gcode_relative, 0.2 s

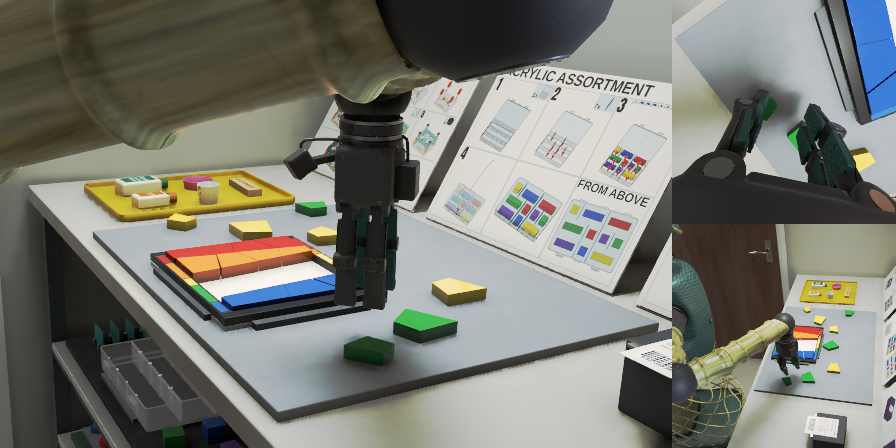R 586 -313 936, 2 0 -100, 84 55 2, 46. Base. Camera -29 -915 1236, 66 70 -27, 73 -68 3

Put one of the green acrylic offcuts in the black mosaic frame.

G91 G1 X-11.9 Y-14.2 Z-9.1 A0.2 B-0.1 C-5.7 S46.3
